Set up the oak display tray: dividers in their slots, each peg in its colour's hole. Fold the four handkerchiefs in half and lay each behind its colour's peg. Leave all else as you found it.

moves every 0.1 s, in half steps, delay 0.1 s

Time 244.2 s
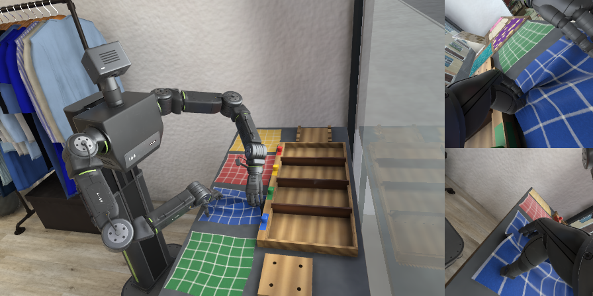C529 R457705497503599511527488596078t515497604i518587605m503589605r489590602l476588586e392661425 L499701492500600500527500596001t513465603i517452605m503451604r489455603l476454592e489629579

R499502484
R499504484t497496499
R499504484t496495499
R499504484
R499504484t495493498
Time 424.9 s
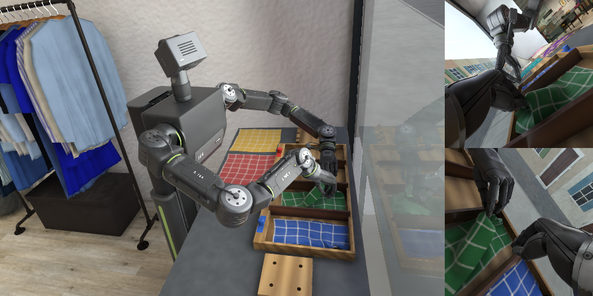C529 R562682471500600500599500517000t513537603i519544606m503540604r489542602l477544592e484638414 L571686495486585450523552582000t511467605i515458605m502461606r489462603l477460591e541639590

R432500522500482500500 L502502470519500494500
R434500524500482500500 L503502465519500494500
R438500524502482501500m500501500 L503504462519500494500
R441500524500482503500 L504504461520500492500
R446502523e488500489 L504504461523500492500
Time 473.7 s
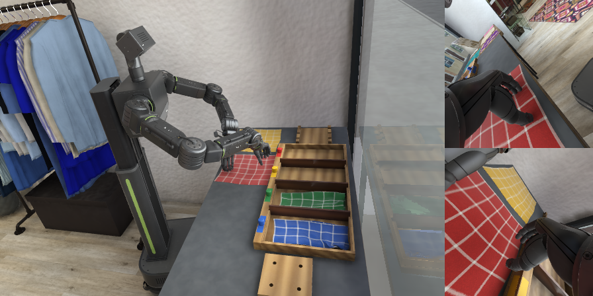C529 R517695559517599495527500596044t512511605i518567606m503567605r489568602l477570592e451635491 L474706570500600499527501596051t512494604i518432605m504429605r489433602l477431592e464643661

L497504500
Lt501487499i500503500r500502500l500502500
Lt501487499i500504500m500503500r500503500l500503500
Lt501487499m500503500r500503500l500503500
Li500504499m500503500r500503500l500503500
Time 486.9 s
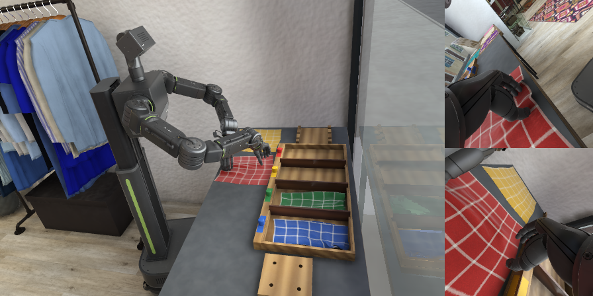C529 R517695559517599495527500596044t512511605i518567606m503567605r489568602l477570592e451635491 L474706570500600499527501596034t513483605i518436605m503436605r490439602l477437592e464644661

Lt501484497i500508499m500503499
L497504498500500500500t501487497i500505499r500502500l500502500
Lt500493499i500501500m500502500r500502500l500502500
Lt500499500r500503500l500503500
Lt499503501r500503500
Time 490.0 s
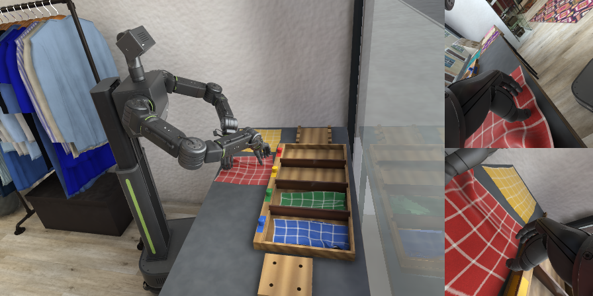C529 R517695559517599495527500596044t512511605i518567606m503567605r489568602l477570592e451635491 L474705571500600499527501596037t512486604i518436605m503436606r490436602l477434592e464642662

L499506502
L499504502
L499504502
hold
hold
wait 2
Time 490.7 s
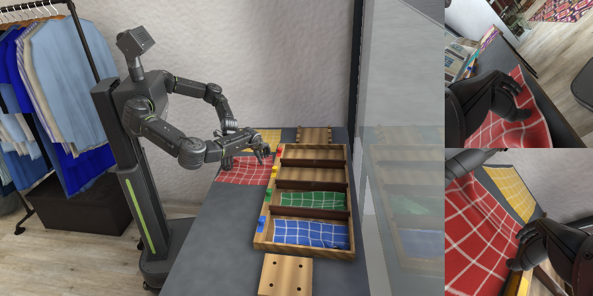C529 R517695559517599495527500596044t512511605i518567606m503567605r489568602l477570592e451635491 L474706571500600499527501596037t512485604i518436605m503436605r490436602l477434592e464643662

L497502500t500497500i500502500m500501500r500505500l500504500
L497504498t501491499i500505499m500503499r500506500l500507500
Lt501482496i500510498m500505498
L496502495t502472492i500514497m500507498
L495502494t503469489i499514496m500508498r500502500l500502500
L496500495t502481493i499511497m500507499r500504500l500504500
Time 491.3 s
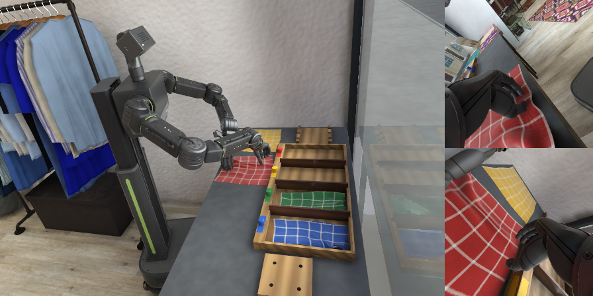C529 R517695559517599495527500596044t512511605i518567606m503567605r489568602l477570592e451635491 L474706570500600499527501596003t514462598i517449603m503443603r490442602l477441592e464643661

L495500496t501493498m500506500r500505500l500505500
L495500496t500500502i500505500m500503501r500505500l500505500
Lt500504503i501504500r500505500l500505500
Lt500506503i501503500m500500501r500505500
Lt500507503i500502500r500504500l500504500
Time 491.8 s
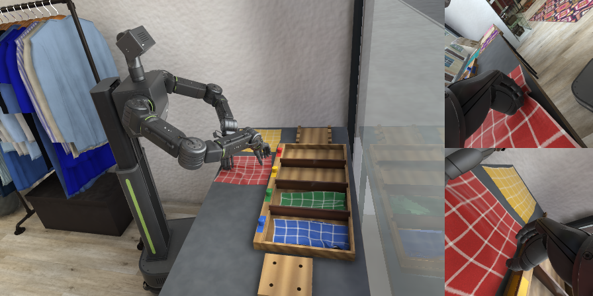C529 R517695559517599495527500596044t512511605i518567606m503567605r489568602l477570592e451635491 L474706569500600499527501596000t513462600i518450604m503449604r490450602l477448592e464643661

Lt500506503i500500501
Lt500505502i500499501m500499501
Lt500504502r500501500
Lt500503501m500500501r500502500l500501500
Lt500503501i500498501
hold
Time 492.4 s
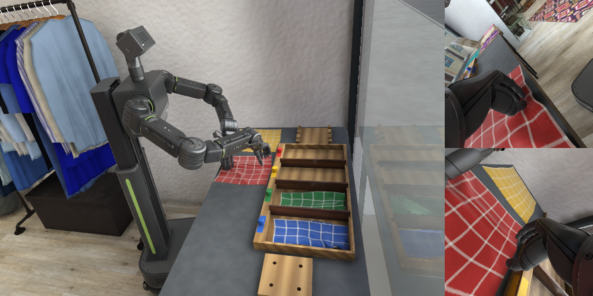C529 R517695559517599495527500596044t512511605i518567606m503567605r489568602l477570592e451635491 L473706569500600499527501596007t513469603i517451604m503449605r490454602l477452592e464643661

L499496502
L499492502l500501500
L497486500t500506501i500494501m500496501r499495501l499496501
L495484496t500515501i500485501m500486501r499485501l498486502
L493486493t500522500i500479500m500484500r500476500l500477500
L491492491t500520500i500482500m500483500
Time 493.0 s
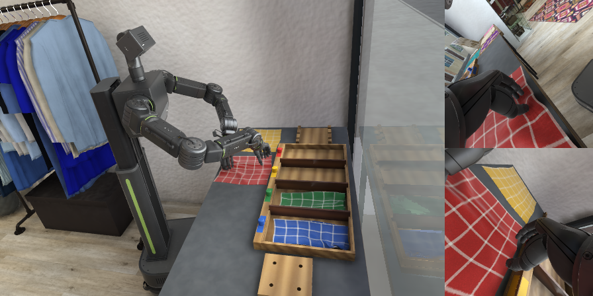C529 R517695559517599495527500596044t512511605i518567606m503567605r489568602l477570592e451635491 L473704569500600499527501596035t513484605i517436606m503437606r489439603l475438594e464642661

L493496493m500488499l501488498
Lr500493499l501494498
Lt500503500l501495499
hold
Ll500499500
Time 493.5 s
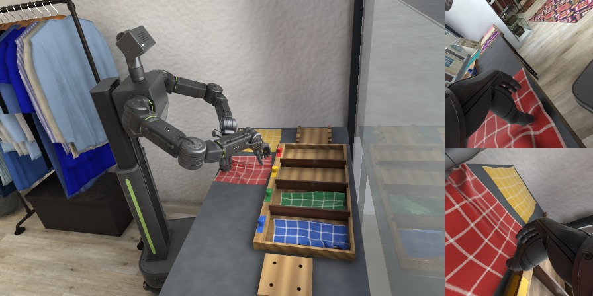C529 R517695559517599495527500596044t512511605i518567606m503567605r489568602l477570592e451635491 L473703568500600499527501596058t512496605i517426606m503425605r489425602l477423591e464642660

Ll500499500
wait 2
L498492503t501501499
L497486508l500501500
L497484515501500498500
L495490521t500499500
L496500522503500500500l500499500
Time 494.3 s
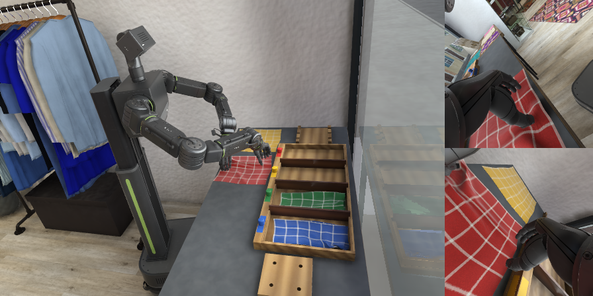C529 R517695559517599496527500596044t512511605i518567606m503567605r489568602l477570592e451635491 L472702569500600500527500596059t513497604i517426606m503425605r489425602l477424591e464641662

L497508518
L497514510
L498516506
L498516503
L497514500
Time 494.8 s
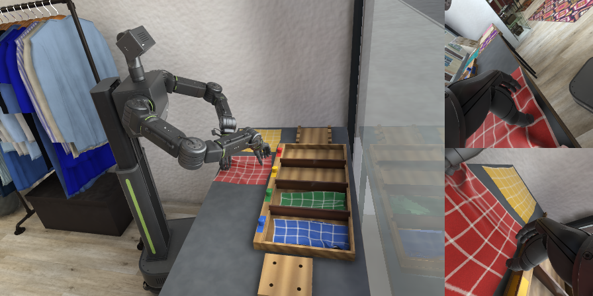C529 R517695559517599495527500596044t512511605i518567606m503567605r489568602l477570592e451635491 L472704572500600501527499596058t513496604i517426606m503425605r489425602l477423591e464642663

L497510500
L497508500
hold
hold
L499504502
Li500499499
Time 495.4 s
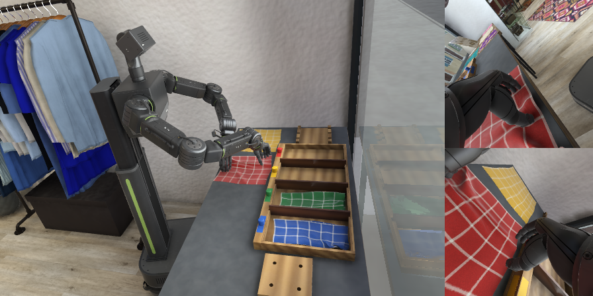C529 R517695559517599495527500596044t512511605i518567606m503567605r489568602l477570592e451635491 L472706571500600500527500596058t513496604i517426606m503425605r489425602l477423591e463643663

Lm501500500
hold
Li501499500
Lm500501501
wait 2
L498502503t500498501i500502501m500502501r500502500l500502501
L498502506t500497500i499504500m500503500r500503500
L500502507t500493500m500502500r500506500l500506500
L499502509t500484499i499508500m500504500l500505500
L500502510t501473495i500514499m500509499r500504500l500504500
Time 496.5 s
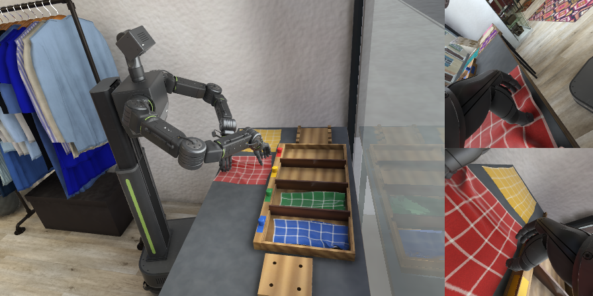C529 R517695558517599496527500596044t512511605i518567606m503567605r489568602l477570592e451635491 L472706572500600500527500596050t513489604i517429605m503425605r489430602l477429592e463643663

Lt502469492i500518498m500512499r500504500l500503500
L501502508t502480495i500516498m500511499r500507500l500506500
L501502508t501494498m500508499r500508500l500506500
L501500508t499506503i500502500m500503500r500504500
L500500507t498518505i500494501m500498501r500498500l500499500
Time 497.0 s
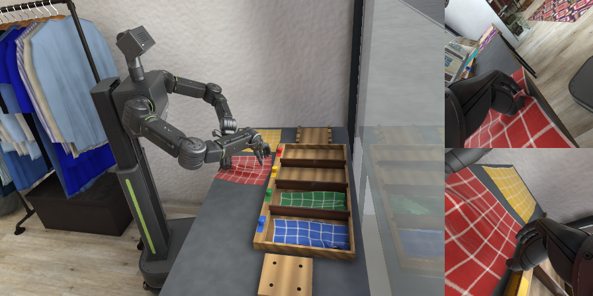C529 R517695559517599496527500596044t512511605i518567606m503567605r489568602l477570592e451635491 L473706573500600500527500596007t515462599i517445604m503440604r489439602l477436592e463643664

Lt498523505i500490501m500494501r500495500l500496500
Lt499519503i500490501m500495501l500496500
Li501490501m500496501
Lt500506501i501492501m500497501
Lt500505501i501493501m500497501
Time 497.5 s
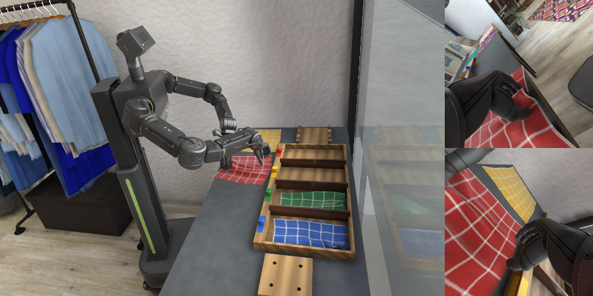C529 R517695559517599495527500596044t512511605i518567606m503567605r489568602l477570592e451635491 L473706574500600500527500596037t513485604i518436605m503435605r489434602l477432592e463643664

Li500493501m500497501
Lt500503500m500497501
hold
hold
Lt500499500
Lt500497500i501500500m500501500r500502500l500502500
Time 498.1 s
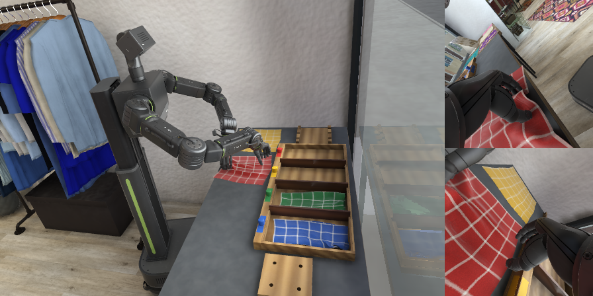C529 R517695559517599495527500596044t512511605i518567606m503567605r489568602l477570592e451635491 L473706574500600500527500596042t513489605i518434606m503434605r489434602l477432592e463643664

L498502499500500500500t500496500i500502500r500506500l500506500
L497502498t500491499i500505500m500503500
Lt501488498i500506499m500503499r500504500l500504500
L497502498t501489498i500507499m500504499r500503500l500503500
Lt501493499i500507499m500504500r500504500l500504500
Lt500496499m500504500
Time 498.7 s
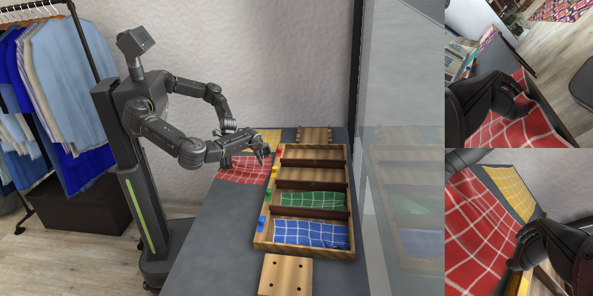C529 R517695558517599496527500596044t512511605i518567606m503567605r489568602l477570592e451635491 L473706573500600500527500596025t513476603i518439605m503439604r489441602l477440592e463643664

L497502500t500496499i500506499m500504500r500503500l500503500
Li500506499r500503500l500503500
L498500499t500497500m500502500
L498500499i500505500m500502500r500503500l500503500
L497500498t500498500m500503500
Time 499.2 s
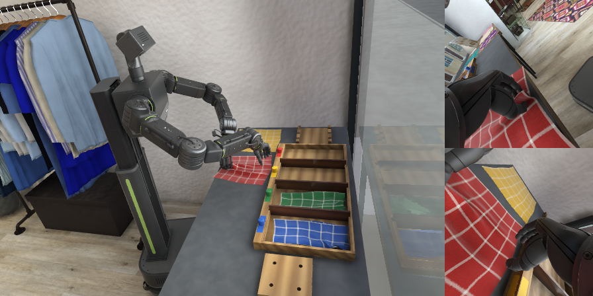C529 R517695558517599495527500596044t512511605i518567606m503567605r489568602l477570592e451635491 L472706572500600500527500596015t514471602i518444604m503443605r489446602l476444592e463643663

Lt500498500i499504500m500503500r500503500l501503500
Lt500497500i499504499m500503500
L497500500t500497500i500505499r500503500l500503500
Lt500497499m500502499
L499498502t500497499i500504499m500503499r500502500l500502500
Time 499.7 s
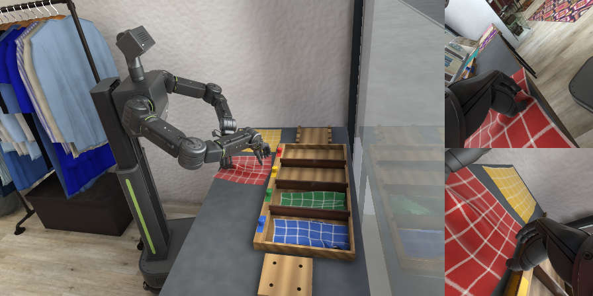C529 R517695559517599495527500596044t512511605i518567606m503567605r489568602l477570592e451635491 L472706572500600500527500596007t514468602i518449604m503447605r489450602l477448592e463643663

Lm500502500r500502500l500502500
hold
Li500501500m500501500
Lt500499500r500501500
L497498500i500501500m500501500l500501500
Lt500498500m500501500r500501500
Li500502500m500501500r500501500
Lm500501500r500502500l500501500
Lt500498499m500501500
Lt500497499i500502500m500502500l500501500
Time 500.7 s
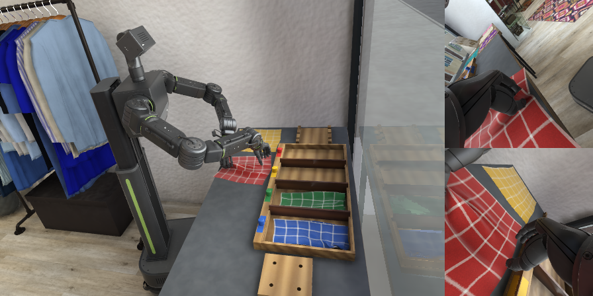C529 R517695559517599495527500596044t512511605i518567606m503567605r489568602l477570592e451635491 L472706572500600500527500596000t514465602i518453604m503452604r489454602l476453592e463643663

hold
Lr500501500l501501500
Lt500496499i500503499m500501500r500502500l501502500
hold
L499496502t500495499i500504499m500502500
L499492502
L499488502t500494498
L497486500i499505498m500502499r500502500l500501500
L497482500t500493498
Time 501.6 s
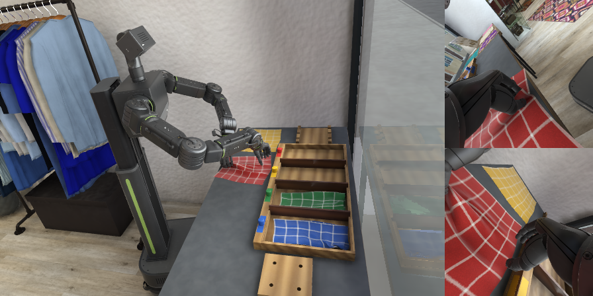C529 R517695559517599495527500596044t512511605i518567606m503567605r489568602l477570592e451635491 L472704572500600500527500596000t514465603i518453605m503453605r489456602l477455592e463642663

L497480500
L498478499m500502499e506486502
L498478499i500506498m500503499l500501500e507484500
L498476499
L497476500
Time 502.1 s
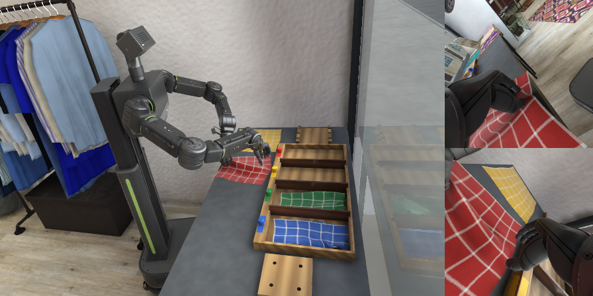C529 R517695559517599495527500596044t512511605i518567606m503567605r489568602l477570592e451635491 L472701572500600500527500596000t513464603i517452605m503453605r489457603l477456592e464640664

L497476500
L499476502
L499478502
L499480502
L497482500
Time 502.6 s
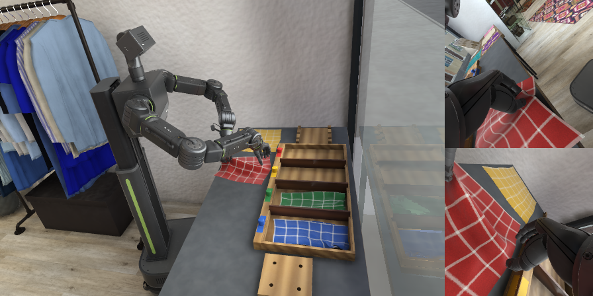C529 R517695559517599495527500596044t512511605i518567606m503567605r489568602l477570592e451635491 L472696572500600500527500596000t513464603i517452605m503453605r489458603l477456592e465638664

L497484500
L497486500
hold
hold
hold
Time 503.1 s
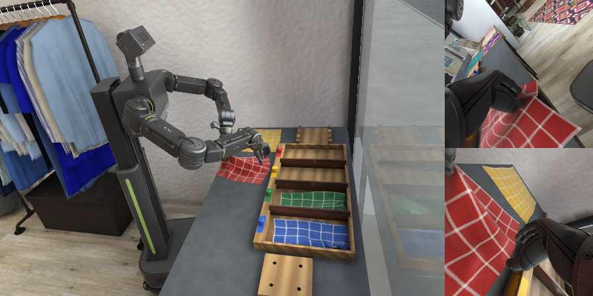C529 R517695559517599495527500596044t512511605i518567606m503567605r489568602l477570592e451635491 L472694572500600500527500596000t513464603i517452605m503453605r489458603l477456592e465637665

hold
hold
Rt501499500i500502500m500501500r500501500l500501500 L499498504
R499500502500500503500t501498500i500503500m500503500r500502500l500502500 L500496507
R500502503t500498500 L500496510
R499502504501500506500t500498500i499502500r500502500l500502500 L501494513
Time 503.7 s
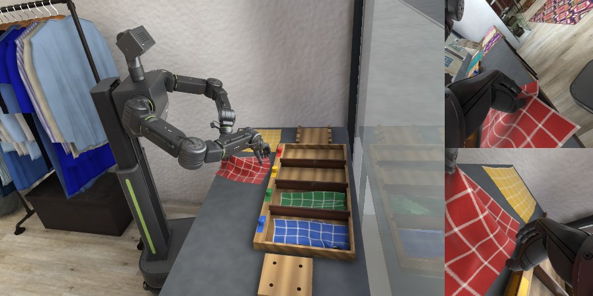C529 R517695559516599496527500596047t513509605i518570606m503570605r489570602l477572592e451635492 L472693572500600500527500596000t513464603i517452605m503453605r489458603l477456592e465637665

R499504504501500506500t500497500i499502500m500503500r500503500l500502500 L502494514
R500504503501500506500i500502500 L503492517
R500504503501500506500t500496500i500503500m500503500r500503500l500502499 L503492517
R500504503503500507500i500503500m500502500r500503500 L502492518
R500504503t500497500i500503500m500503500r500503500l500503499 L503494517
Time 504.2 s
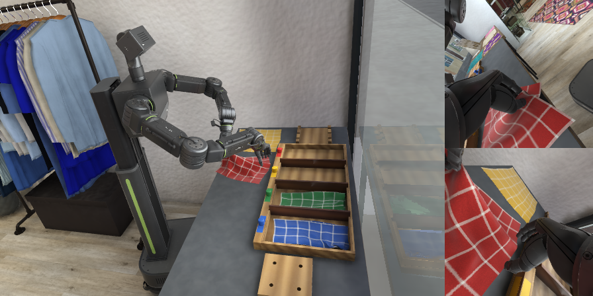C529 R518697559512599497527500596055t513505605i518573606m503573605r489574602l477574592e452636493 L473692575500600500527500596000t513464603i517452605m503453605r489458603l477456592e465636668

R500504503502500504500t500497500i500503500m500503500r500503500l499505499 L503494517
R500502503502500504500 L502494514
R500502503 L501494513
R499502502500500503500l500502499
hold
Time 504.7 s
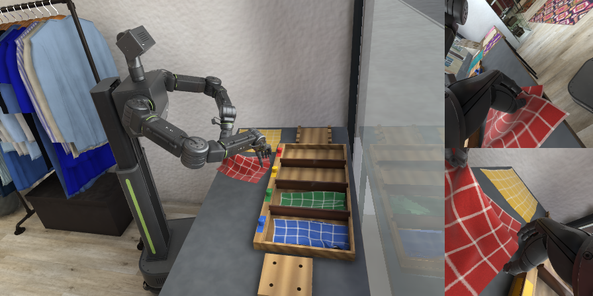C529 R518697560509600498527500596061t513502605i518576606m503576605r489577602l477576591e452637495 L474691578500600500527500596000t513464603i517452605m503453605r489458603l477456592e464635670

hold
hold
R497498500500504500500
R496498499500508503500i500501500
R495500496502512504500i500500499 L498500499
R494502495501516506500 L498502499
